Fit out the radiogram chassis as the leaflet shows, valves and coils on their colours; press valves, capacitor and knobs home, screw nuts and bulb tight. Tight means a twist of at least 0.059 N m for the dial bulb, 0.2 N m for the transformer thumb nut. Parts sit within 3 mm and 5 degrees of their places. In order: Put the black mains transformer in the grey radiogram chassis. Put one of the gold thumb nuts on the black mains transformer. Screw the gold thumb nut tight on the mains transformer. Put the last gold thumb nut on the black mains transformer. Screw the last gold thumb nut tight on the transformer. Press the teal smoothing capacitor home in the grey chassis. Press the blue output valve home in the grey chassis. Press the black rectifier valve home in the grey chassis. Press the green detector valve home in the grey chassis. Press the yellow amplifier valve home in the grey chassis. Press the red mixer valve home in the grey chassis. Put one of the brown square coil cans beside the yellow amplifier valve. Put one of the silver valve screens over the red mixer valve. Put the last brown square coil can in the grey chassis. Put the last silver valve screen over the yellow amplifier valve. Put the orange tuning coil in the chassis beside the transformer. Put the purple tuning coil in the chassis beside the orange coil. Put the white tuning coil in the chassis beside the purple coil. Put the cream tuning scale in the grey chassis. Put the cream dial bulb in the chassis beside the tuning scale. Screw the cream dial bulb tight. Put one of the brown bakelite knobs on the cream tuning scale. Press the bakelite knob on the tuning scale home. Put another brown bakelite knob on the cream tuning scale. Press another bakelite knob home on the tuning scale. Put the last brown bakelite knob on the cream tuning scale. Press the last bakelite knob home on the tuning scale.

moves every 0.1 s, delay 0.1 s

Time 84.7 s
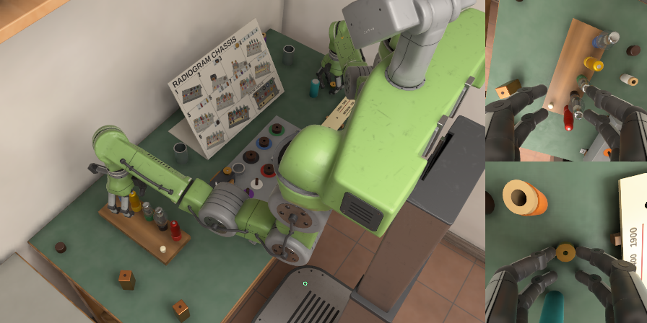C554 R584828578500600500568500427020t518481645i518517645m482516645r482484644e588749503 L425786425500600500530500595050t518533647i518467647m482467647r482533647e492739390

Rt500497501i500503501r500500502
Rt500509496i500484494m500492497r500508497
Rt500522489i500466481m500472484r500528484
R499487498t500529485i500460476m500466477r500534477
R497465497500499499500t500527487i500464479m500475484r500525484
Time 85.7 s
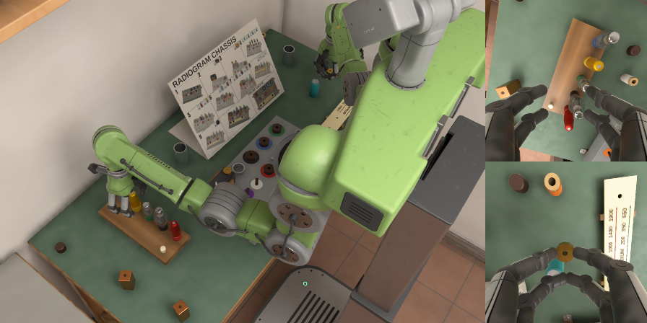C554 R574804570500600501579501439017t519483645i518516645m482505642r482495642e585747493 L425786425500600500530500595050t518533647i518467647m482467647r482533647e492739390

R456486467499480500500t500522490i500468484m500480489r500519489
R455491465498480500500t500520491i500470485m500482490r500518490
R456492465498480500500i500471486m500483491r500516491
R456493465499480500500t500519492i500472486m500484491
R457493465499480500500t500518492i500473487m500485492r500515492
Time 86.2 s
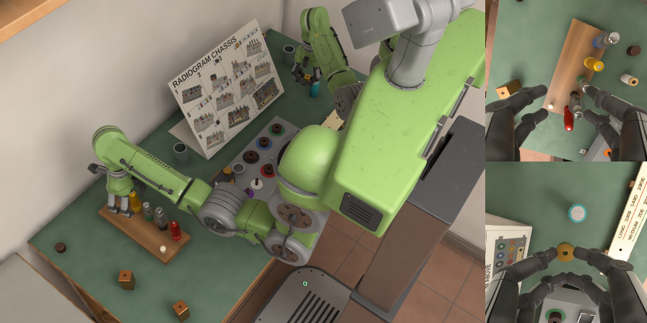C554 R552799553501600501595500469018t519483645i518516646m482505642r482495642e579748481 L425786425500600500530500595050t518533647i518467647m482467647r482533647e492739390

R458493464499480501500r500514492
R459493463499480501500t500518493i500474488
R461493462499480500500m500486493r500514493
R463493462499480500500
R465494460499480501500
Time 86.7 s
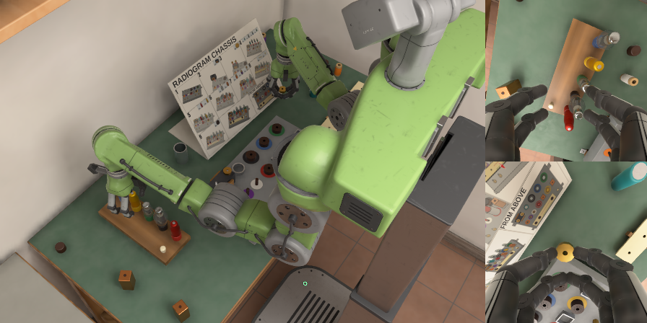C554 R531796535501600500600499504018t519482646i518516646m482506642r482495642e575747472 L425786425500600500530500595050t518533647i518467647m482467647r482533647e492739390

R467494459500480501500t500517493i500476489m500487493r500512493
R468494458500480500500t500516493i500477490m500488494r500511494
R469494457499480500500t500515494m500489495r500511495
R471495456499481501500i500478491r500510495
R473495455499481501500
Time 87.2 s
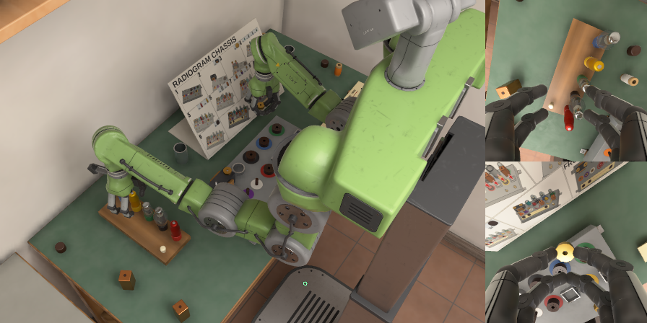C554 R515793513501600501592499539018t519482646i518516646m482506642r482494642e573747464 L425786425500600500530500595050t518533647i518467647m482467647r482533647e492739390

R474494454499480500500m500490495
R475495452499480500500
R477495451499481500500i500479491
R479495450499481501500
R480495450499480501500
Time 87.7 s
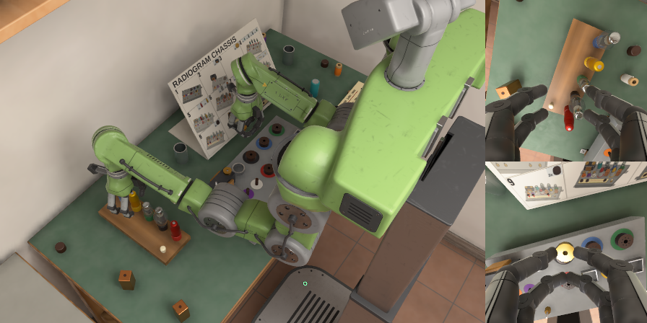C554 R502791488501600501574499568018t519482646i518517646m482506642r482494642e571745458 L425786425500600500530500595050t518533647i518467647m482467647r482533647e492739390

R480496450499480501500
R480496450499480500500
R480495450499480500500
R481495452499482500500
R483496455499483501500t500514494m500491495r500509495
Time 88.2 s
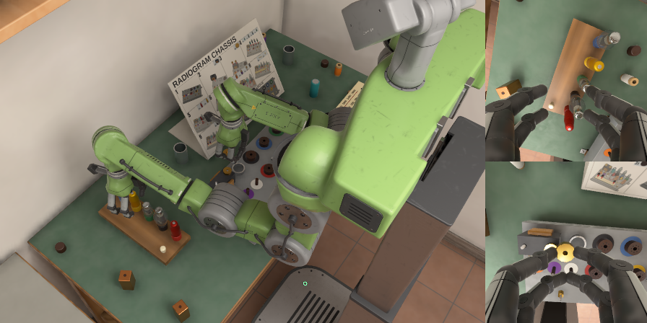C554 R492789463501600501546499589018t519482646i518517646m482506642r482494642e566743452 L425786425500600500530500595050t518533647i518467647m482467647r482533647e492739390

R486501462499485501500
R489510471499488501500
R493515481499493500500
R497516490500496501500t500515494i500478491m500489495r500510495
R500512497500499501500
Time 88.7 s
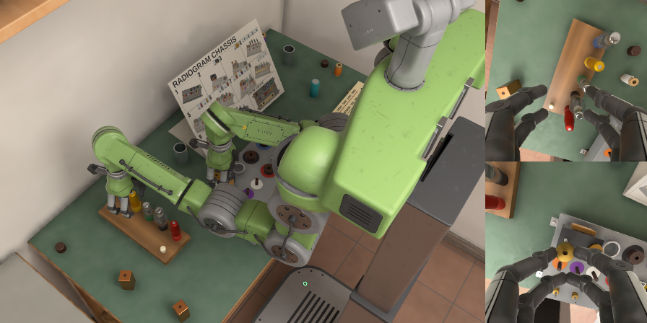C554 R487793449501600500529499596018t519482646i518516646m482506642r482494642e562745449 L424786424500600500530500595050t518533647i518467647m482467647r482533647e492739390

hold
hold
hold
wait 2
R502500501
R503500501t500514494i500479491m500490495
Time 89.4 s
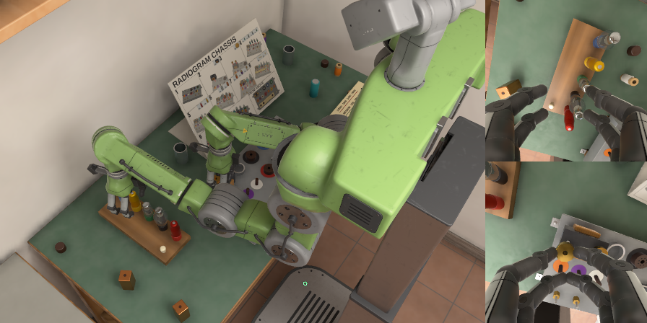C554 R487795449500600500529500596018t519482646i518517646m482506642r482494642e563746449 L425786424500600500530500595050t518533647i518467647m482467647r482533647e492739390

hold
hold
hold
R501502501
R500504503499500500500
R500506503
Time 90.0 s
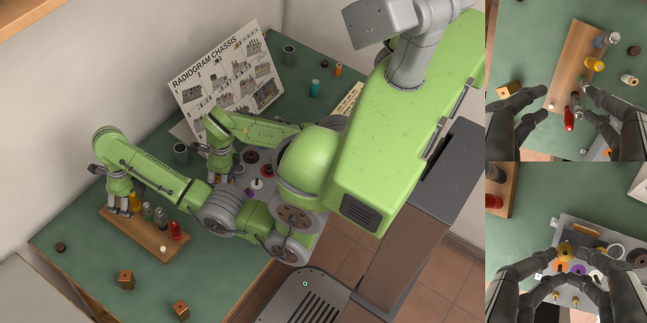C554 R487796450500600500529500596018t519482646i518517646m482506642r482494642e563746449 L425786425500600500530500595050t518533647i518467647m482467647r482533647e492739390

R501506502
R501506500
R501505500
R501506500
R502506500
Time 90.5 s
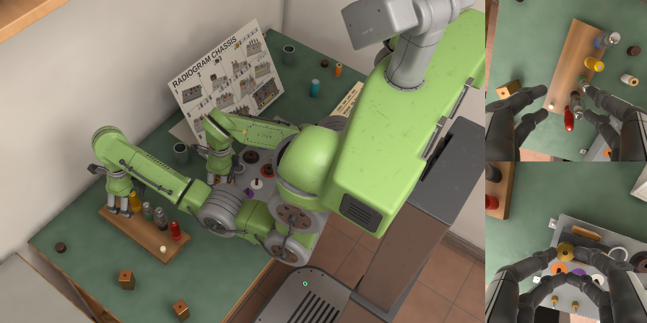C554 R487799450501600499529500596018t519482646i518517646m482506642r482494642e563748450 L425786425500600500530500595050t518533647i518467647m482467647r482533647e492739390

R502505500
R502502500
hold
Rt500515494i500478490m500489495
R502501499500504499500
R500501497500522500500
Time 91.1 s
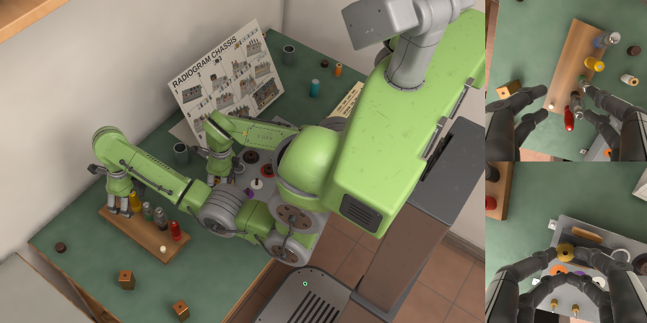C554 R487801450500600500529500596018t519482646i518516646m482506642r482494642e563748449 L425786424500600500530500595050t518533647i518467647m482467647r482533647e492739390

R498500494500542500500
R496500494500554500500
R494501494500557500500
R494501496500556500500
R493500498500556500500
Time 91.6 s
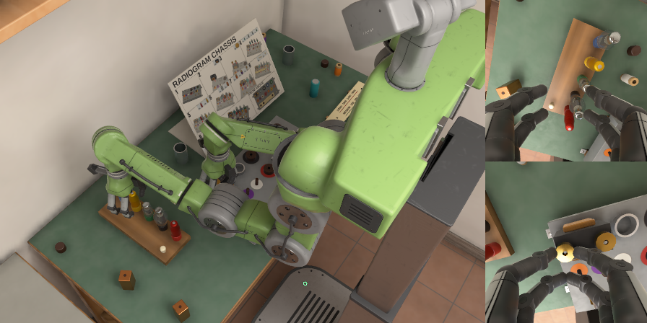C554 R484801448500600500588500547018t518482646i518516646m482506642r482494642e560752449 L425786424500600500530500595050t518533647i518467647m482467647r482533647e492739390

R493500500500556499500
R493500501500556499500
R493501503500556500500
R494500505500556500500
R495500506500556500500
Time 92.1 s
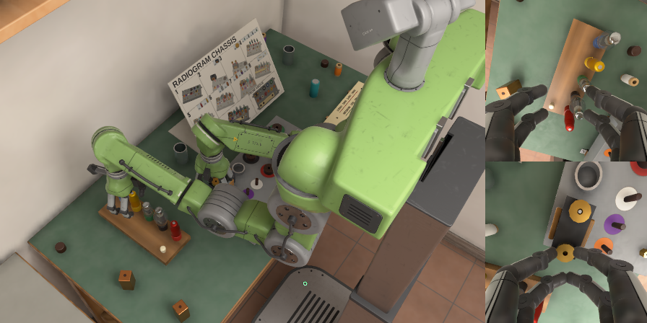C554 R480801448500600500588500453018t518482646i518517646m482506642r482494642e555754449 L424786424500600500530499595050t518533647i518467647m482467647r482533647e492739390

R496501507500556500500
R498500509500557500500
R500500509500556500500
R501500509500556500500
R503500509500556500500
